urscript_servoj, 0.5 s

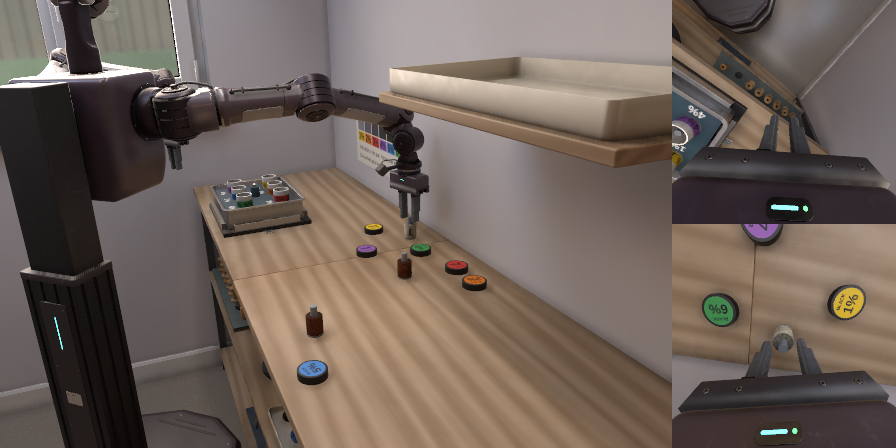R joints 97 55 -130 39 -69 29 111, 498 -621 65, 0 0 -100, 55 84 -1, 36. L joints 111 29 -123 75 -72 23 121, 585 219 148, 0 0 -100, 24 97 0, 15. Torso joints 732. Base. Camera -958 -1041 587, 86 38 -33, 39 -92 -6
servoj([1.6880, 0.9638, -2.2739, 0.6834, -1.2094, 0.4991, 1.9415]) # right
rq_move(171) # right
servoj([1.9358, 0.5011, -2.1511, 1.3136, -1.2550, 0.4024, 2.1129]) # left
rq_move(220) # left
set_torso([0.732])
set_base([0.000, 0.000, 0.0000])

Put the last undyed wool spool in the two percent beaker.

servoj([1.6914, 0.9634, -2.2757, 0.6806, -1.2132, 0.5006, 1.9382]) # right
set_base([0.000, 0.000, 0.0001])
